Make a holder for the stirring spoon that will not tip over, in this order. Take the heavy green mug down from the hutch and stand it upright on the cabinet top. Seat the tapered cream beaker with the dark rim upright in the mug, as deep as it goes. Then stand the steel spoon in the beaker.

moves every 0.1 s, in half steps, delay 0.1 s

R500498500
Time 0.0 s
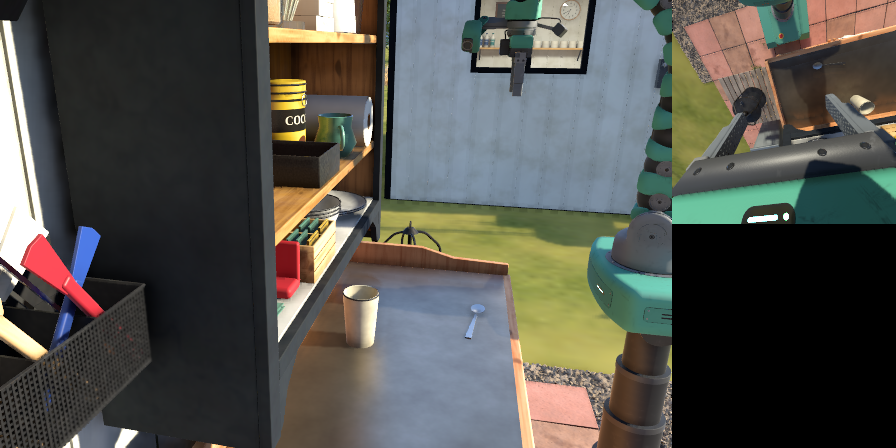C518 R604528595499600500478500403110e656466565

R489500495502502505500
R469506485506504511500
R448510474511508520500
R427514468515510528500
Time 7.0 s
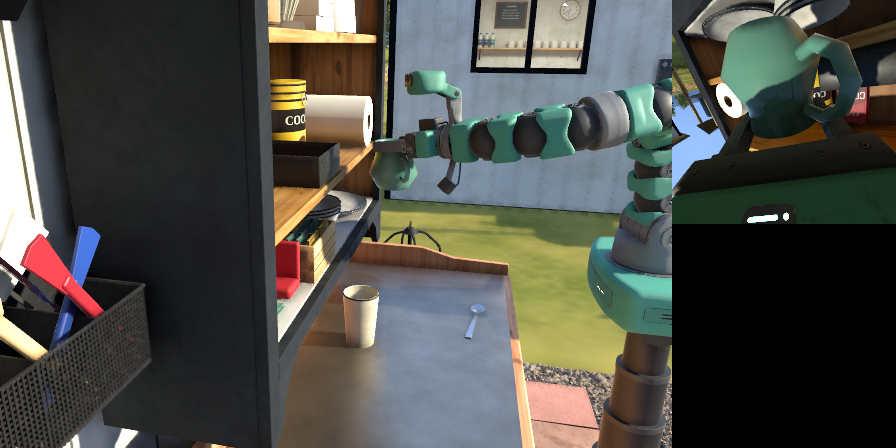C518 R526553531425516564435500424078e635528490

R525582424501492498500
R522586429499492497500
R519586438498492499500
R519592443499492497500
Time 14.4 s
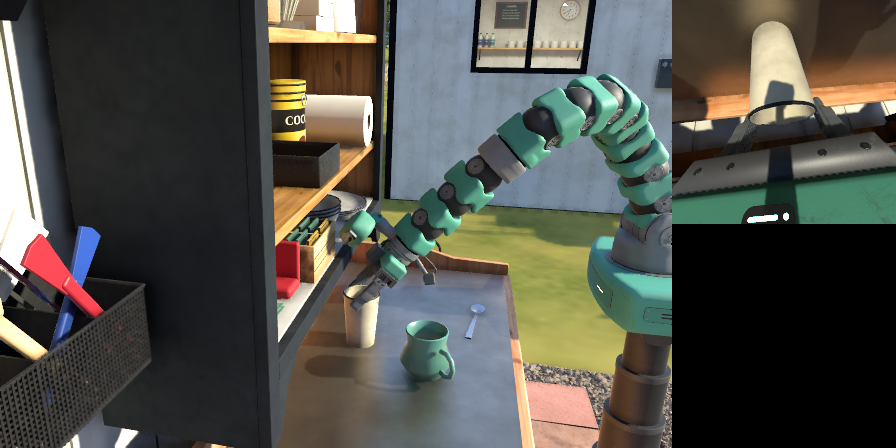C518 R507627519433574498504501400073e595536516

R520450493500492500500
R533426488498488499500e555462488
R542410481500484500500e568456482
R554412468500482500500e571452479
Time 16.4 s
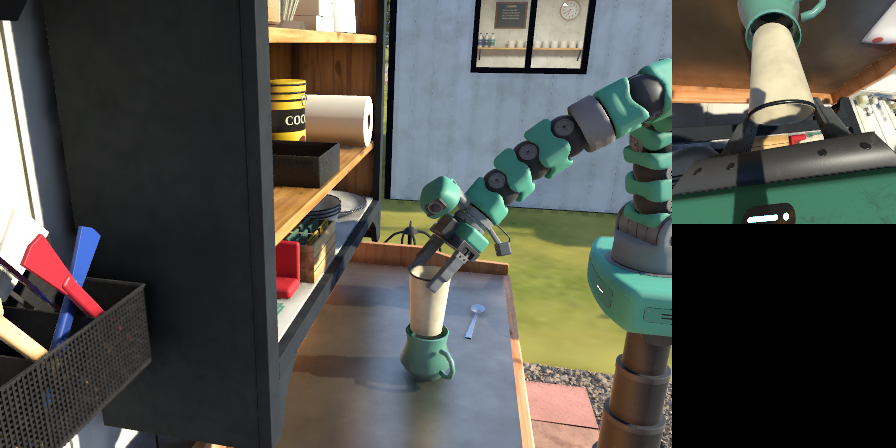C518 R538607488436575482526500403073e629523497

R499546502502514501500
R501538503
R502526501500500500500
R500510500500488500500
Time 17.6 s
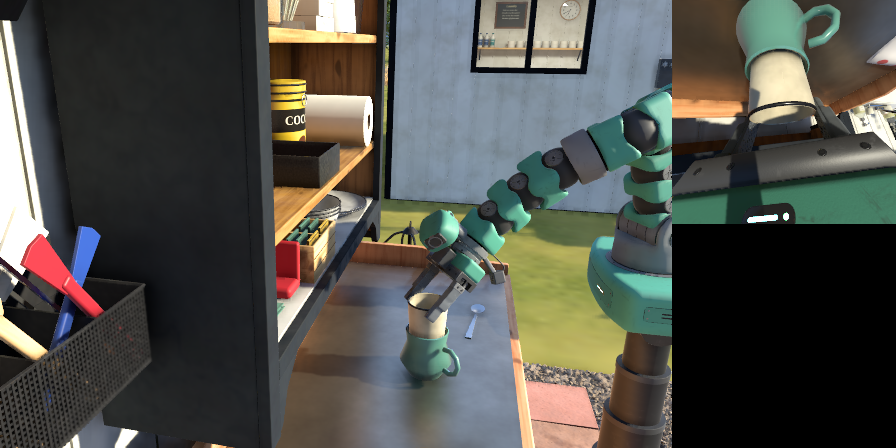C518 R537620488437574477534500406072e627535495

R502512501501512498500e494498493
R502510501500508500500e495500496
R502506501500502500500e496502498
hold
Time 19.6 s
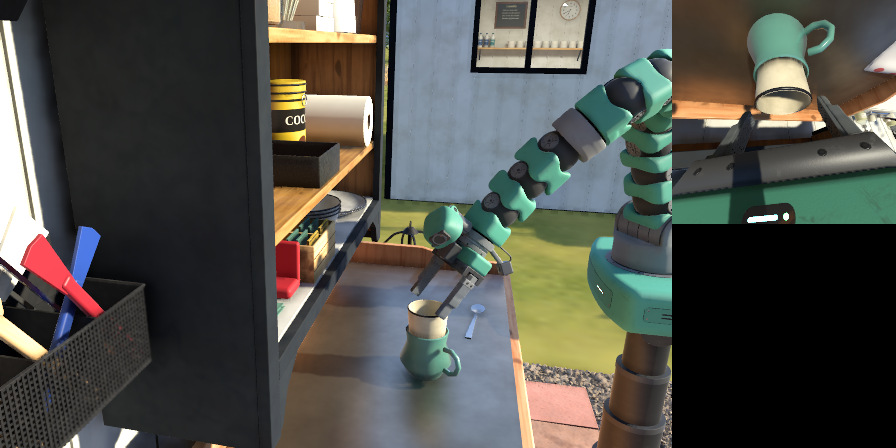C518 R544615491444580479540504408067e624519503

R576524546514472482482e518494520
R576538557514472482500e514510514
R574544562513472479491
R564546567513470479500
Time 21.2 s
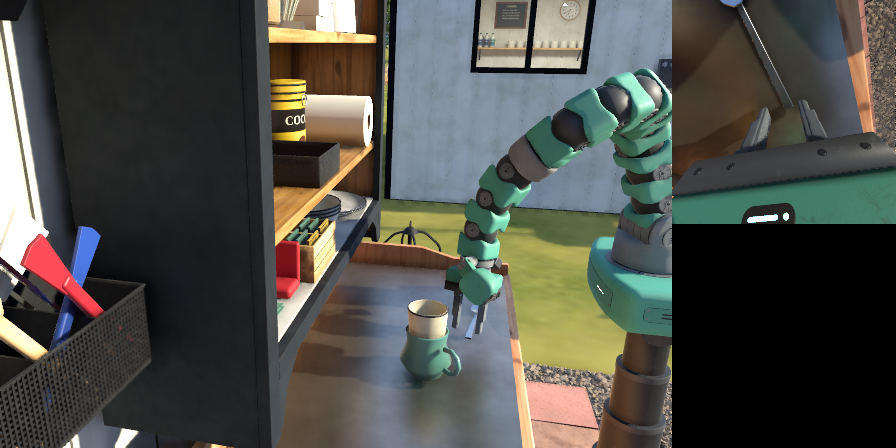C518 R570649525491599485586500449040e608537514

hold
hold
R504502502
R506508502
R504510502
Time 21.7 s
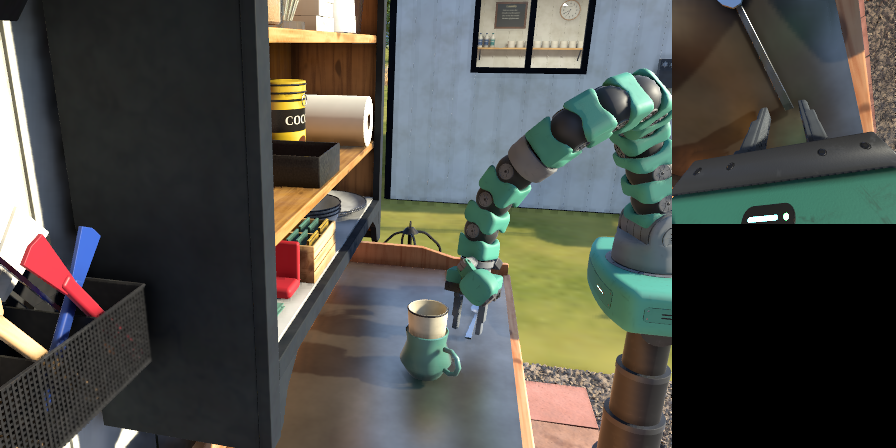C518 R570650525491598485586500449040e608537514

R502508501
R502506501
R502506501
R500508500
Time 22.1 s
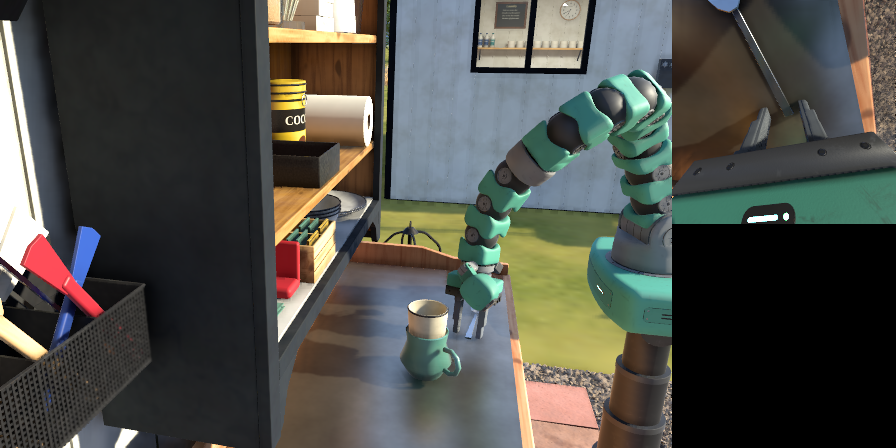C518 R571652525491599485586500449040e607538514

R500508500
R500498500
hold
hold
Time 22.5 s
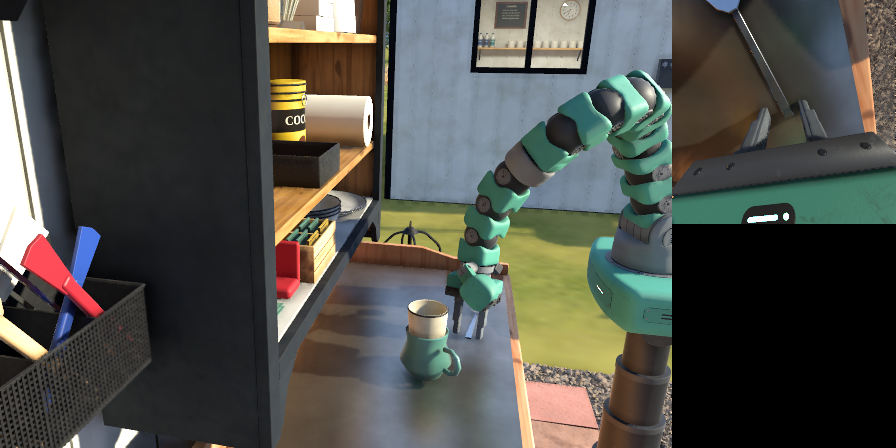C518 R571652525491598485586500449040e606539514

hold
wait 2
R501498498500500500460
hold
R500498500
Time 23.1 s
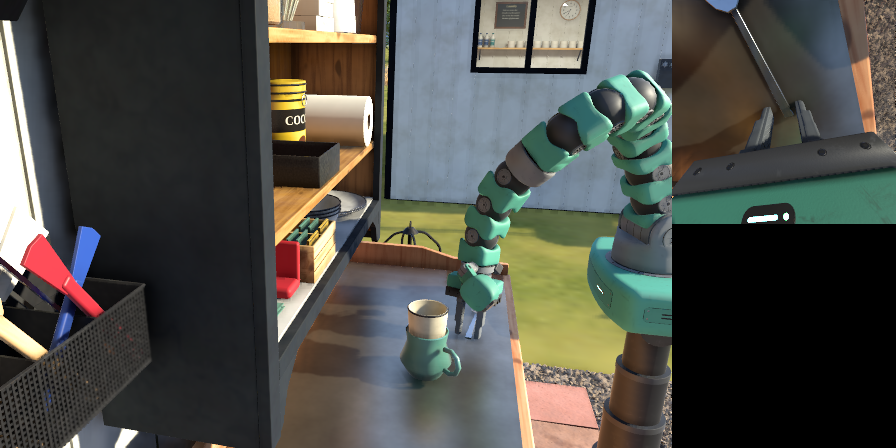C518 R571652525491599485586500449012e607538514

hold
R500490500
R500476500
R500462500
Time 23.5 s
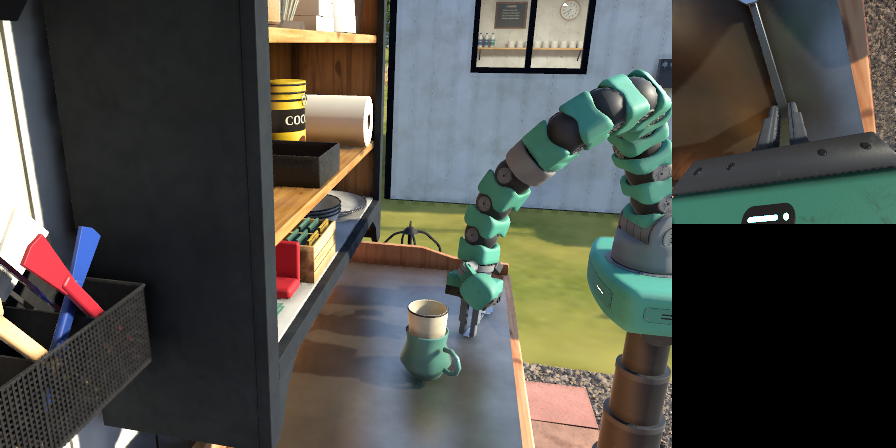C518 R570650525491598485586500449012e608537514

R502452501
R502454501
R500462500
R502476501
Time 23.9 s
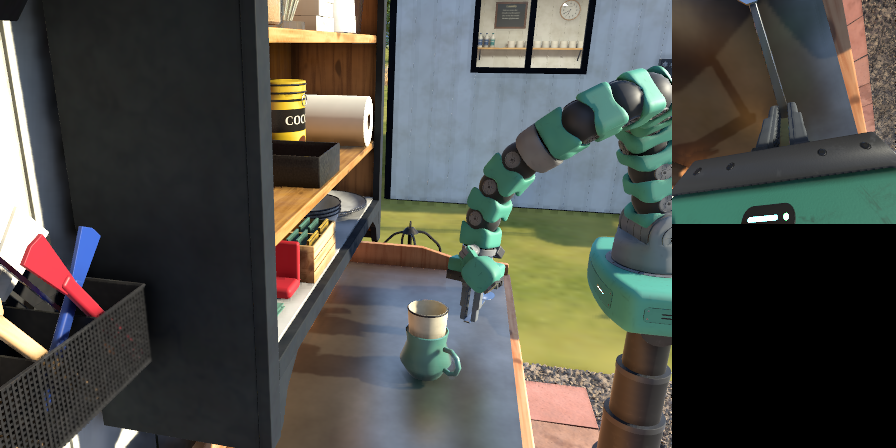C518 R570641525491598485586500449012e613532513

hold
R500498500
hold
hold
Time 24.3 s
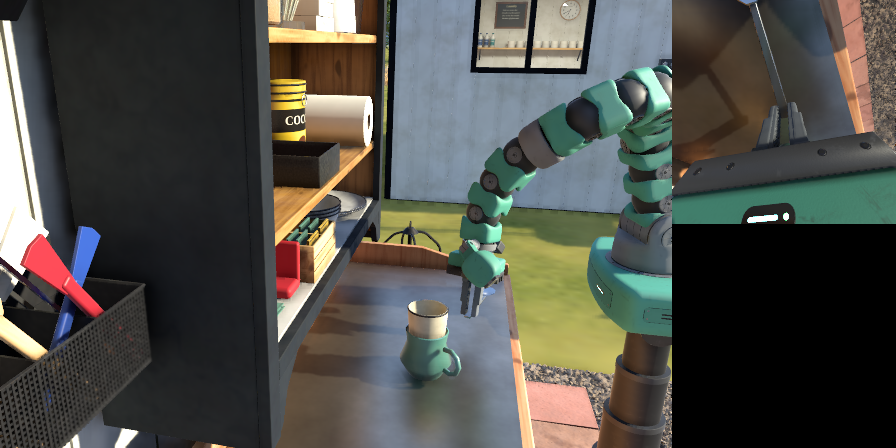C518 R571640525491599485586500449012e614532513

R493484491494500504500
R487468480485500509500
R480452470477500514500
R475440462472498517500
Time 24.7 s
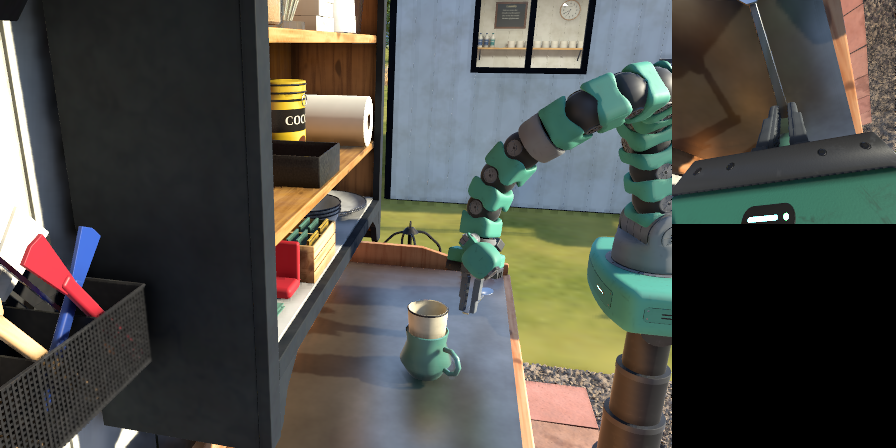C518 R568634521485596475586500449012e614526517

R471434460471498518500
R469434459471500518500e500454548
R471434460469500518500e498462549
R472434458469498518500e500470543
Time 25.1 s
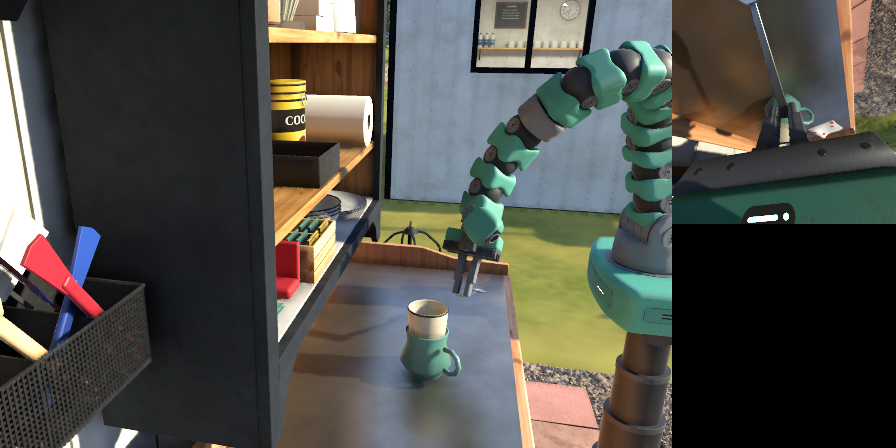C518 R561619513473585454586500450012e615516527

R470434458468500520500
R468434457469500518500
R470434458469500518500
R470434458468498520500
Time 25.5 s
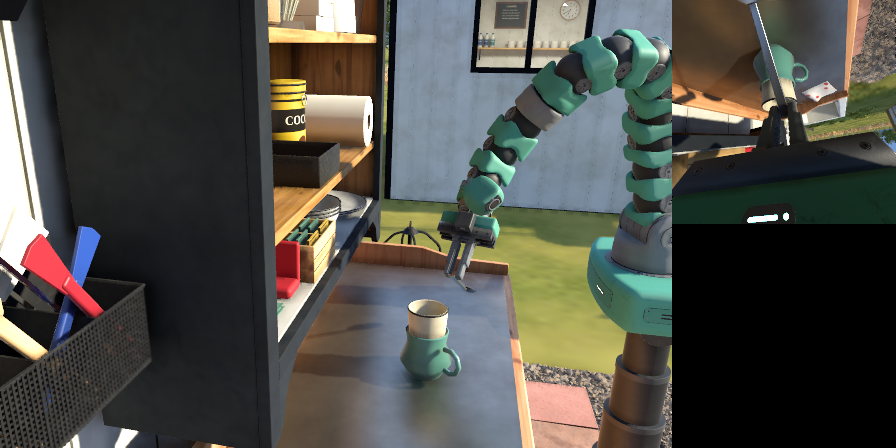C518 R554605503462567436586501450012e614512535

R468436457468498520500
R466438456469500518500
R469438455466500519500
R468440457468500520500
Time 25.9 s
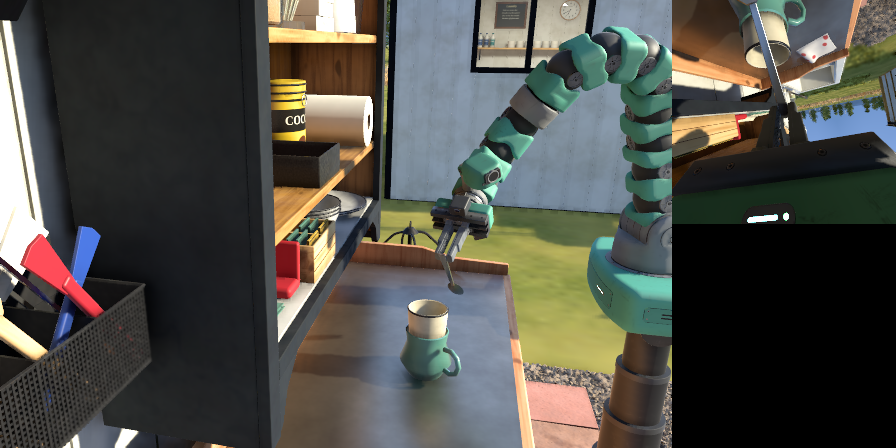C518 R547591493455544422587501450012e611512540

R469448459469500518500
R472450458468498520500
R471452460468500520500
R472462463469500518500
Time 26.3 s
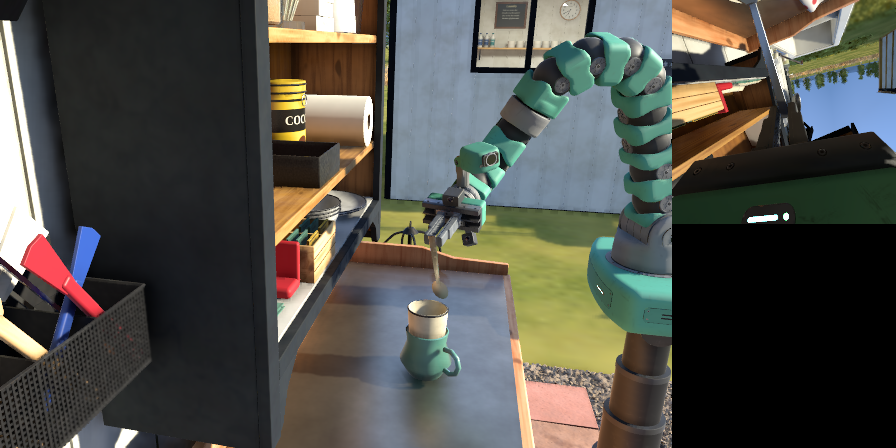C518 R540580484450518415586501450012e605516541

R482508475480498513500
R492552488488498508500
R498576495
R501580498
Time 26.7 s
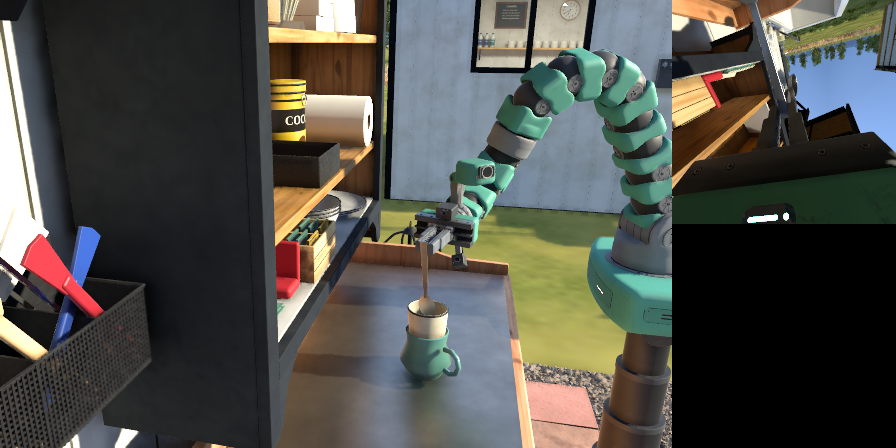C518 R537589481450505414587501450012e596530540

R503576499
R502564501
R502548501
R502536501
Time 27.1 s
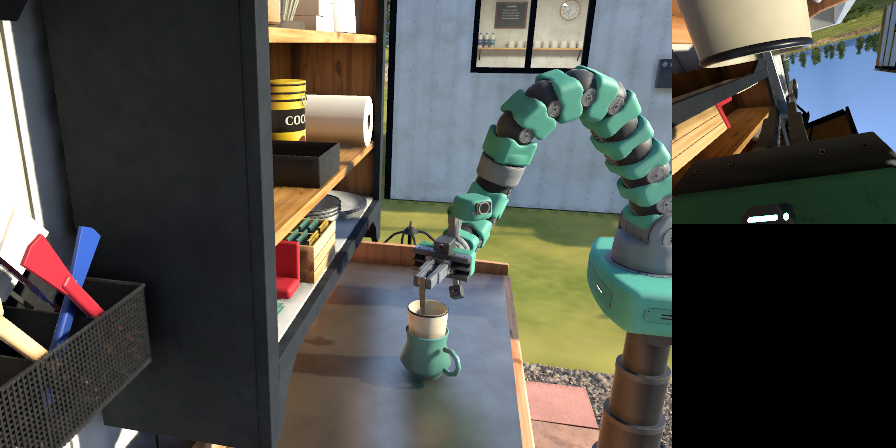C518 R537603481450505413587501450012e589542539

R502518501
hold
hold
hold
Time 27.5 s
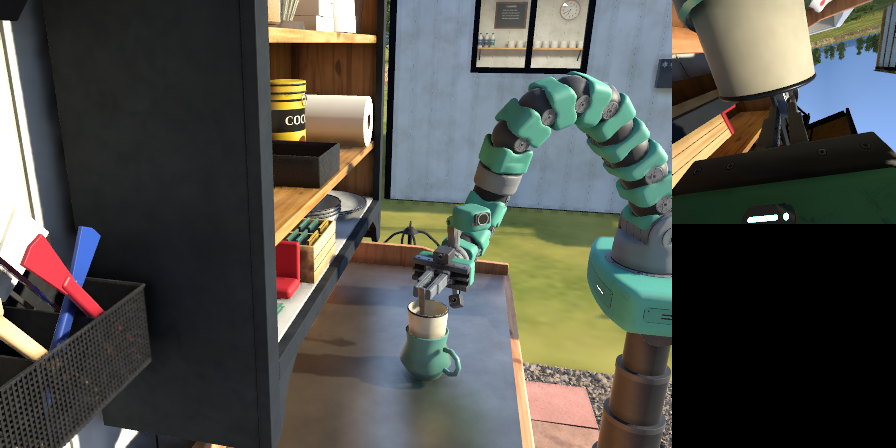C518 R537606481450506414587501450012e588544539

R501500498
R501504498
R501508498
R500508500
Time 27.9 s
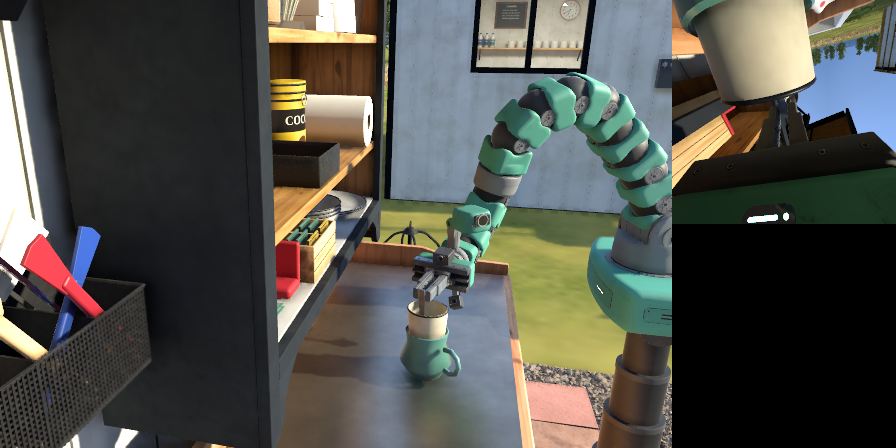C518 R537607481450506414587501450012e588545538

R500510500
R502498501
hold
R501496498
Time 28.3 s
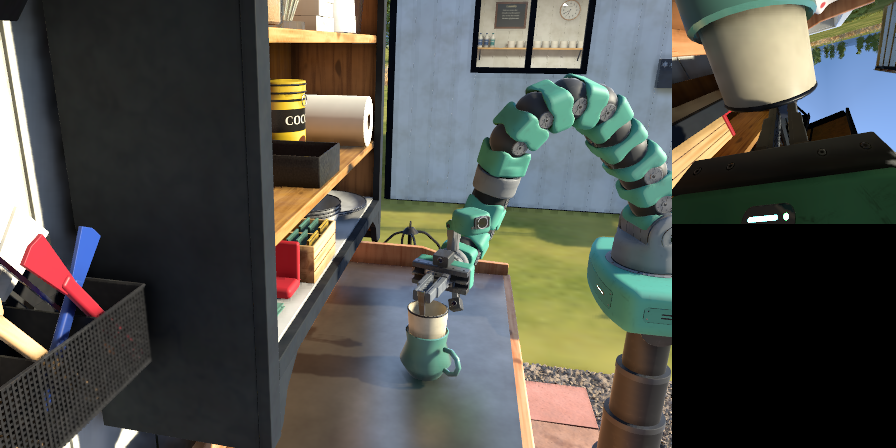C518 R537608481450506414587501450012e588545539

hold
hold
hold
R501498498500500500528
hold
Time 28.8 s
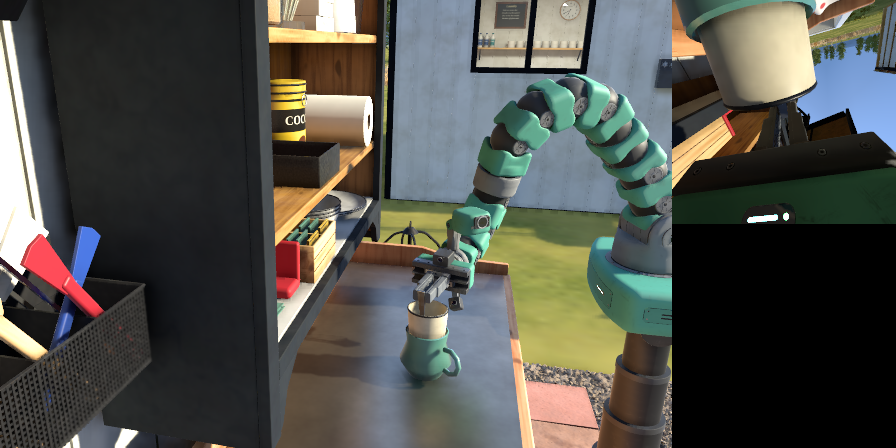C518 R537608481450506414587501450012e588545538

hold
hold
R504496506
R513492522
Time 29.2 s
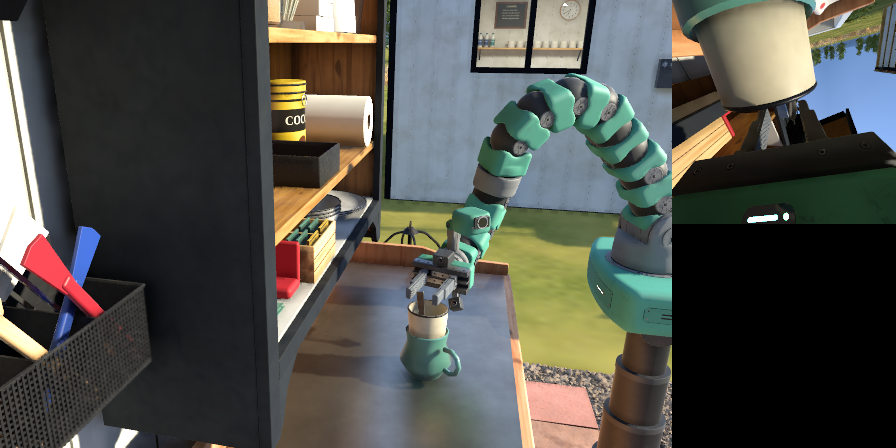C518 R537608481450506414587501450040e588545539

R524484538500500500523
R529460544
R527434541499500502533
R516416524
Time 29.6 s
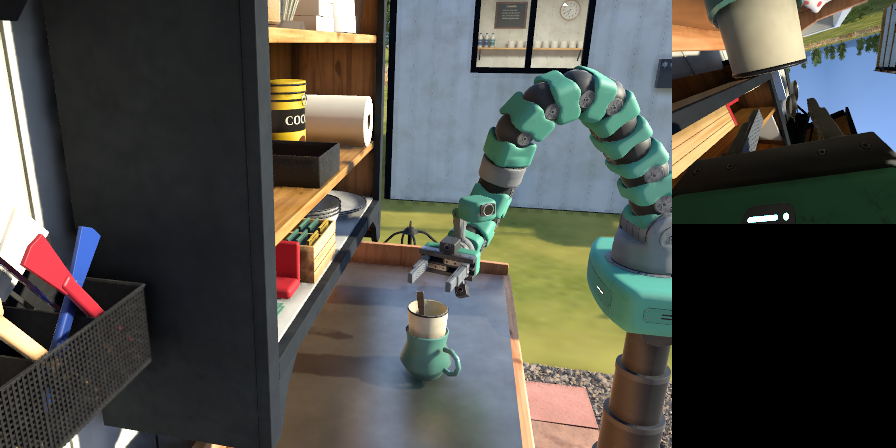C518 R543600490450506414587501450093e593538544

R505414509500500500517
R504430502
R502448501
R502476501
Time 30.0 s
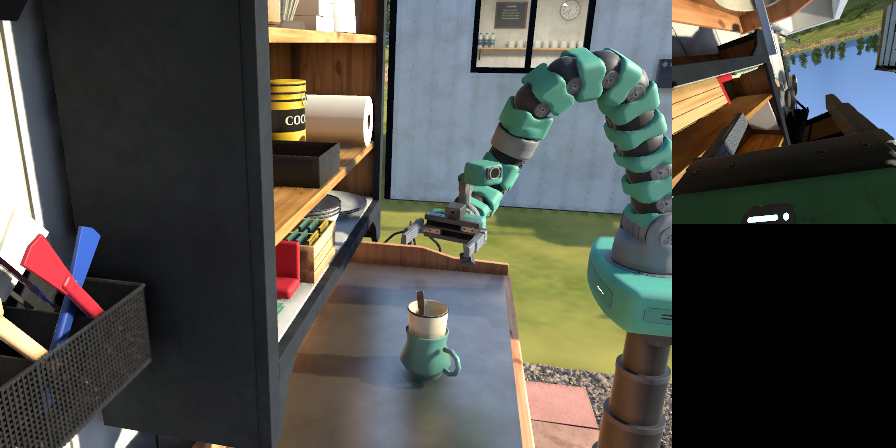C518 R543585492450506414587501450110e601525545

hold
hold
hold
hold
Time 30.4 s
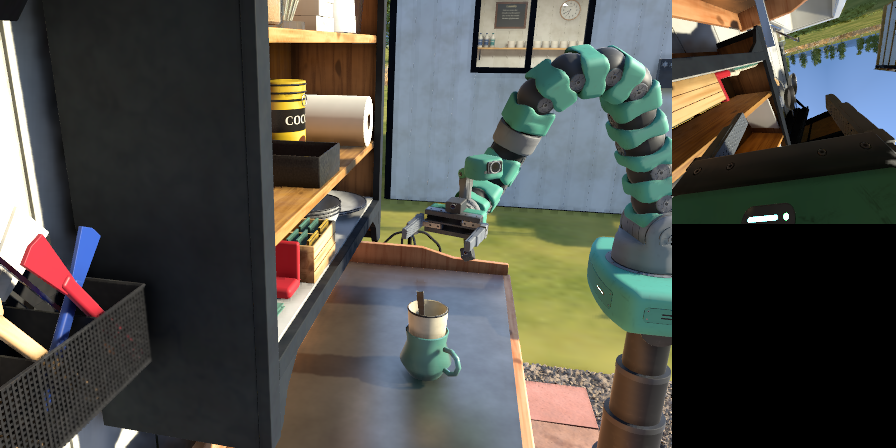C518 R543584492450506414587501450110e601525545

hold
hold
hold
hold
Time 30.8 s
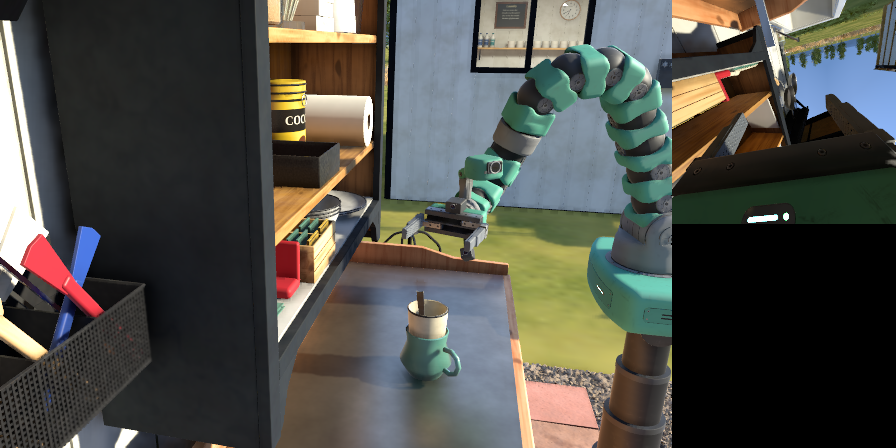C518 R543584492450506414587501450110e601525545

hold
hold
hold
hold
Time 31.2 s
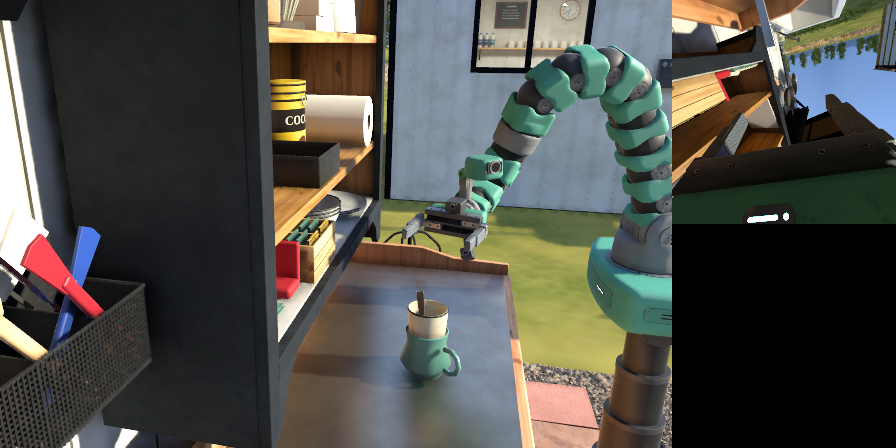C518 R543584492450506414587501450110e601525545

done
